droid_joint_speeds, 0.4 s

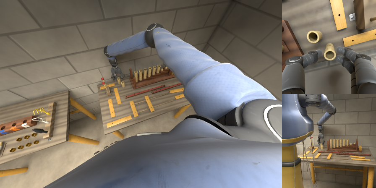R joints 83 5 -118 61 -61 7 76, 888 28 83, 0 -1 -100, 28 96 0, 43, tips 0 -33 176, 15 33 178, -15 32 178. Torso joints 903. Base. Head -16 58. Camera 127 -22 923, 50 -14 -85, -28 -96 0

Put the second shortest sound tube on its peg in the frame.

[0.00, 0.00, 0.00, -0.01, 0.00, 0.00, -0.01, 0.74, 0.000, 0.013, 0.000, 0.000, -0.012, 0.000, 0.000, -0.014, 0.000, 0.000, 0.000, 0.000, 0.000, 0.00, 0.00]
